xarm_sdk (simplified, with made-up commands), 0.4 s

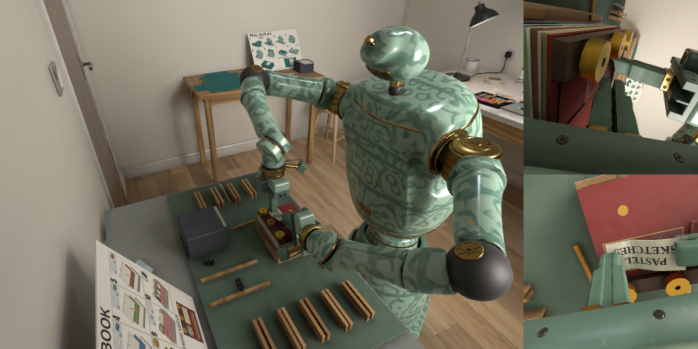R 466 -63 85, 1 1 -100, 0 100 1, 0. L 459 8 94, 2 -96 -28, -1 -28 96, 2. Base. Camera 799 627 699, -33 -77 -54, -91 41 -2
right.set_servo_cartesian([466.0, -63.5, 84.8, 179.7, 0.6, 179.9])
right.set_gripper_position(0)
left.set_servo_cartesian([459.4, 8.3, 94.0, 106.3, -0.8, 1.0])
left.set_gripper_position(16)
base.move(0.0, 0.0, 0.0)

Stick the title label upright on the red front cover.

right.set_servo_cartesian([465.5, -64.4, 76.6, 180.0, 0.5, 179.9])
right.set_gripper_position(3)
left.set_servo_cartesian([459.8, 9.3, 94.4, 106.3, -1.3, 1.0])
left.set_gripper_position(100)
base.move(0.0, 0.1, 0.0)
